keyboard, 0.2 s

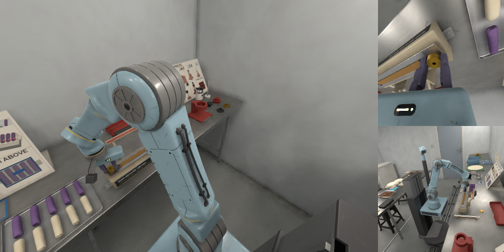R -322 468 314, 0 100 -1, -88 0 -48, 25. Base. Camera 550, 0 62 78, 100 0 0

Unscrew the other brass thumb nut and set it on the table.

> d4 s4 q23 x24
